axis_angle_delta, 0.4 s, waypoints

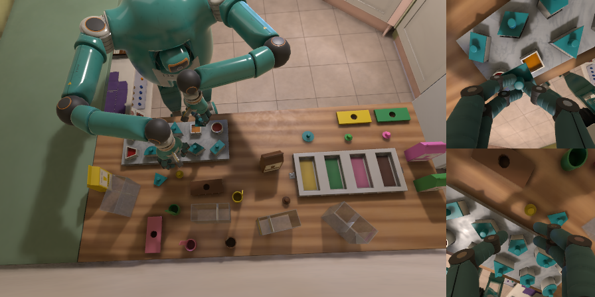R 533 -92 982, 2 -1 -100, 35 -94 1, 37, tips 0 -27 146, 12 26 146, -12 26 146. L 402 33 989, 0 0 -100, -74 -68 0, 3, tips 0 12 145, 12 -14 146, -12 -4 145. Base. Camera 875 37 1841, -36 5 -93, 29 96 -6

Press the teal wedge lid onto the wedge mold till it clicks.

right position: 1.0 -5.5 -0.8; rotation: 0.03 0.00 -1.00 17.4; gripper: 3.6; thumb: 0.0 0.1 -0.1; index: 0.0 0.0 0.0; middle: 0.0 0.0 0.0
left position: -1.2 -2.9 -3.1; rotation: -0.10 0.05 0.99 3.3; gripper: 0.0; thumb: 0.0 -0.4 -0.1; index: 0.0 0.5 -0.2; middle: 0.0 0.0 0.0
base: 0.1 0.0 0.0
